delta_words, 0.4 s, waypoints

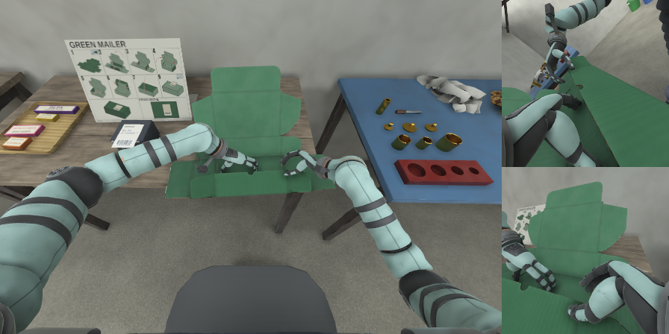R 115 511 344, -75 66 -4, -6 -1 100, 35, tips 14 15 105, 18 63 106, 3 63 105. L -44 555 356, 3 100 1, -100 3 -9, 81, tips 13 22 97, 17 -100 98, 3 -101 98. Base. Head 0 48. Camera 1341, 0 83 56, 100 0 0

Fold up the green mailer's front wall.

R left 1 down 6 away 4 tipaway 1 close 15t490515496i500499500m500500500 L left 1 down 9 near 1 tipaway 0t503496502i500500500m501506503 B500500500
